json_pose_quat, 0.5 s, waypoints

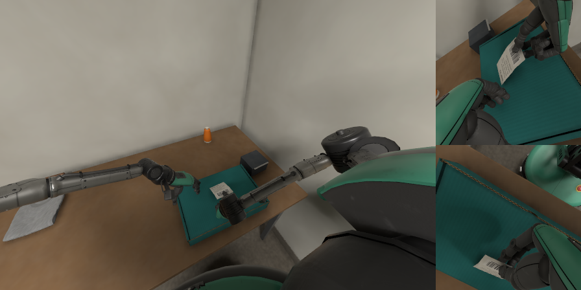R 352 -202 123, 89 -18 -41, -42 2 -91, 0, tips 15 40 124, 24 50 125, 6 52 124, -10 43 55, -22 42 50. L 407 -55 139, -8 12 -99, -18 97 14, 83, tips 15 2 125, 21 -96 126, 4 -96 125, -12 -96 121, -28 -97 106. Base. Head -26 41. Camera 78 -37 689, 67 -33 -66, -43 -90 0
{"right": {"position": [0.352, -0.202, 0.123], "rotation": [0.329, -0.552, 0.634, -0.431], "gripper": 0.000, "thumb": [0.015, 0.040, 0.124], "index": [0.024, 0.050, 0.125], "middle": [0.006, 0.052, 0.124], "ring": [-0.010, 0.043, 0.055], "little": [-0.022, 0.042, 0.050]}, "left": {"position": [0.407, -0.055, 0.139], "rotation": [0.034, 0.091, -0.993, -0.066], "gripper": 0.083, "thumb": [0.015, 0.002, 0.125], "index": [0.021, -0.096, 0.126], "middle": [0.004, -0.096, 0.125], "ring": [-0.012, -0.096, 0.121], "little": [-0.028, -0.097, 0.106]}, "base": [0.000, 0.000, 0.000], "head": [-0.449, 0.719]}

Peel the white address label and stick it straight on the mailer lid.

{"right": {"position": [0.349, -0.203, 0.117], "rotation": [0.332, -0.550, 0.638, -0.424], "thumb": [0.017, 0.053, 0.120], "index": [0.022, 0.043, 0.121], "middle": [0.006, 0.047, 0.122], "ring": [-0.010, 0.044, 0.055], "little": [-0.021, 0.042, 0.051]}, "left": {"position": [0.409, -0.076, 0.138], "rotation": [0.033, 0.093, -0.993, -0.066], "gripper": 0.084, "thumb": [0.015, 0.002, 0.124], "little": [-0.028, -0.097, 0.107]}}
